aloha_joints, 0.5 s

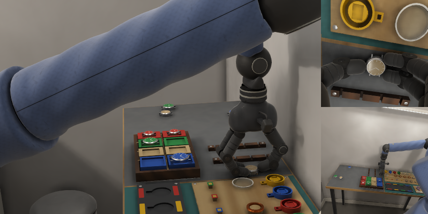R joints 127 45 -127 113 -71 19 1, 704 -304 2, 0 0 -100, -88 47 0, 26, tips 0 -25 158, 15 23 159, -15 24 159. Torso joints 414. Base. Camera -157 -1076 550, 58 75 -32, 78 -62 -5
[2.218, 0.785, -2.220, 1.978, -1.246, 0.339, 0.022, 0.17, 0.000, -0.025, 0.158, 0.015, 0.023, 0.159, -0.015, 0.024, 0.159, 0.414, 0.000, 0.000, 0.000]

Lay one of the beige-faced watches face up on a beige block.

[2.258, 0.781, -2.179, 1.986, -1.295, 0.392, 0.117, 0.06, 0.000, -0.021, 0.157, 0.015, 0.021, 0.158, -0.015, 0.021, 0.159, 0.414, 0.000, 0.000, 0.000]
